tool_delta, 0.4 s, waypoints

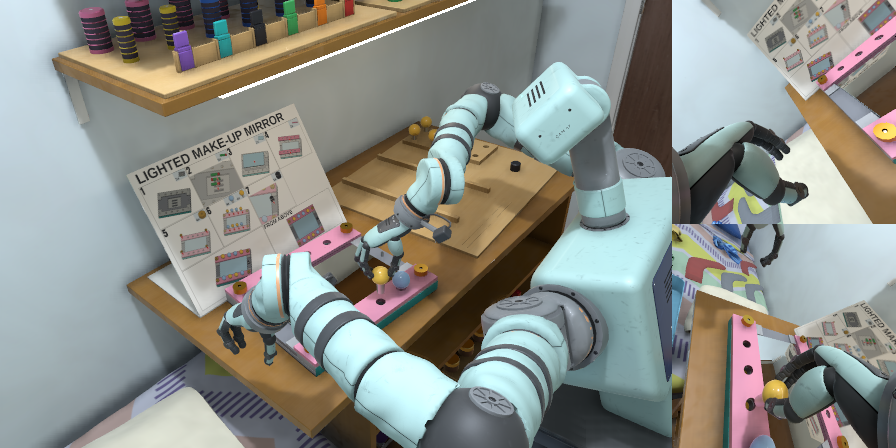R 50 646 800, 0 100 0, -100 0 5, 23, tips 13 22 104, 18 57 105, 3 58 105. L -151 618 591, 1 100 0, 84 -1 -54, 42, tips 12 -12 104, 18 -66 105, 3 -67 105. Base. Camera 754, -3 56 83, 100 5 0

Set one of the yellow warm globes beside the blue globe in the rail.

R500500516499500500485t501512497i499492498m500496499 L500500500500500500499t500499500i500500500m500500500 B501500500
